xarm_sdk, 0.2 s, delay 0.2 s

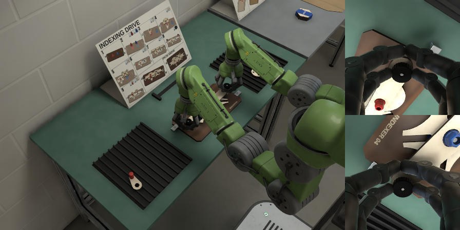R 519 -168 55, 0 0 -100, 72 70 0, 0, tips 18 -8 142, 18 5 140, -18 20 146, -18 -20 146. L 523 96 55, 0 0 -100, 90 44 0, 0, tips 19 9 142, 18 -4 141, -18 -20 146, -18 20 146. Base. Camera 27 742 1114, 42 -47 -78, -75 -66 0
right.set_servo_cartesian([518.5, -167.7, 55.2, -179.8, 0.1, 134.1])
right.set_gripper_position(0)
right.move_thumb(18.5, -8.1, 141.5)
right.move_index(18.4, 4.5, 140.1)
right.move_middle(-18.4, 20.1, 145.9)
right.move_ring(-18.4, -19.8, 145.9)
left.set_servo_cartesian([523.5, 96.2, 55.1, -179.9, -0.1, 116.3])
left.set_gripper_position(0)
left.move_thumb(18.9, 9.3, 142.4)
left.move_index(18.4, -4.3, 140.6)
left.move_middle(-18.4, -20.3, 146.0)
left.move_ring(-18.4, 19.7, 145.7)
base.move(0.0, 0.0, 0.0)

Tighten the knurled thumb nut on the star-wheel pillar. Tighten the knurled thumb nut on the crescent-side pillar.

right.set_servo_cartesian([526.6, -163.2, 55.8, -180.1, 0.0, 102.0])
right.move_thumb(18.5, -5.4, 140.5)
right.move_index(18.4, 0.6, 137.7)
right.move_middle(-18.4, -2.2, 137.1)
right.move_ring(-18.4, 2.7, 137.2)
left.set_servo_cartesian([533.2, 97.5, 55.7, -180.4, 0.0, 84.2])
left.move_thumb(18.9, 0.9, 137.2)
left.move_index(18.4, 7.5, 132.9)
left.move_middle(-18.4, 7.7, 132.7)
left.move_ring(-18.4, -7.7, 133.2)
base.move(0.0, -0.1, 0.0)
